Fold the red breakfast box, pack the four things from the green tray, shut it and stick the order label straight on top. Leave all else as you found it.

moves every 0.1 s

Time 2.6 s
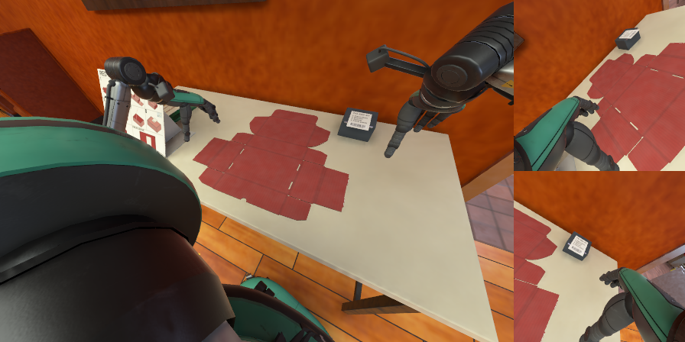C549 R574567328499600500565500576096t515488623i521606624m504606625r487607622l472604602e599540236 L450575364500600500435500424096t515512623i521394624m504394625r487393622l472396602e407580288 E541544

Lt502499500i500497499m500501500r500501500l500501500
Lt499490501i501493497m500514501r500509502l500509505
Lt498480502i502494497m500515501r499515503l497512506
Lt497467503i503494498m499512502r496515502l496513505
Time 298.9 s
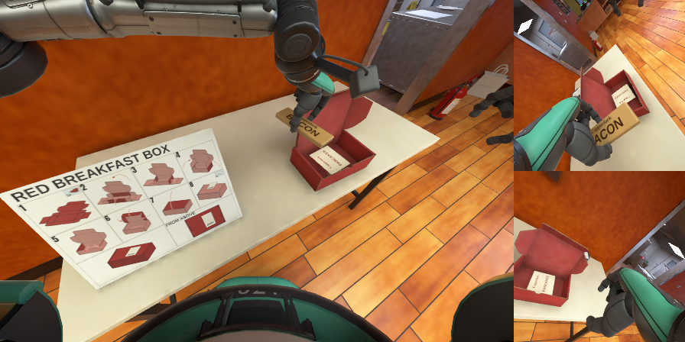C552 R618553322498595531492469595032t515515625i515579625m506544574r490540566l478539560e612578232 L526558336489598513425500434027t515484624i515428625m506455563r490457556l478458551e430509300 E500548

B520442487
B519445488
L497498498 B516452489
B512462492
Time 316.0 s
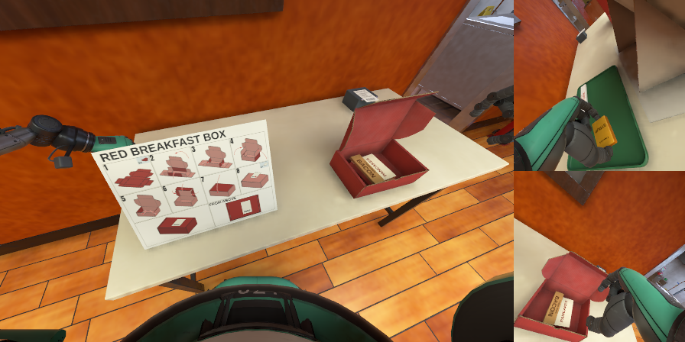C552 R618553322497595531492469595032t515515625i515579625m506544574r490540566l478539560e611578232 L392611348496600506417500445032t515487624i515423625m506456568r490460561l479460555e375537255 E500548

L500442502
L499442501m500500497r500499497l500499498
L499442501
L499441501m500500497l500499498
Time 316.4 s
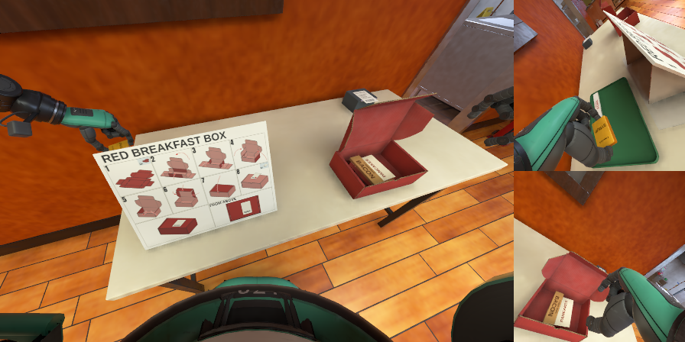C552 R618554322497595531492469595032t515515625i515579625m506544574r490540566l478539560e611578232 L391587349496600506417500444032t515487624i515423625m506456565r490459558l479460553e374533252 E500548

L500442501
L500442501m500499498r500499499l500499499
L500442501499500501500
L503445503
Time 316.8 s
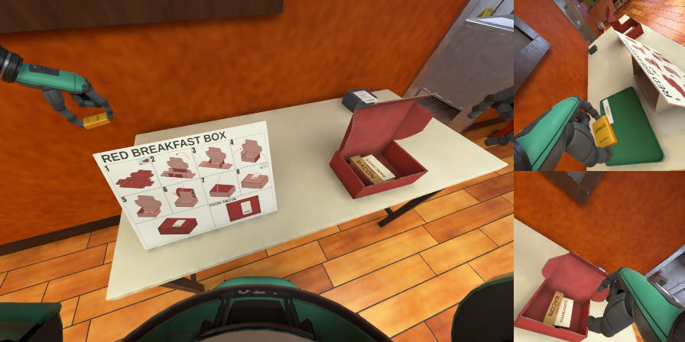C552 R618554322497595531492469595032t515515625i515579625m506544574r490540566l478539560e611578232 L391563349496600506417500444033t515487624i515423625m506455563r490458557l478459551e375529254 E500548

L522463509500500501500t502480497r499499499e505489515
L542483516501499501500e506492517
L554494520e508493520
L555496520
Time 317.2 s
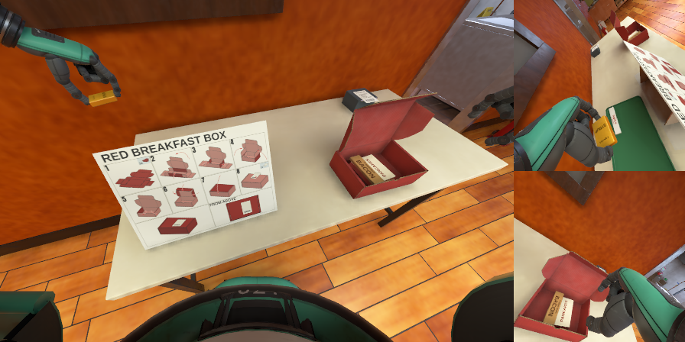C552 R618554322497595531492469595032t515515625i515579625m506544574r490540566l478539560e611578232 L406553354495600506417500443033t515487624i515423625m506455563r490458556l478459551e378525261 E500548

L555495519501499500500
L555497516501498500500
L556498513502498501500
L557499510
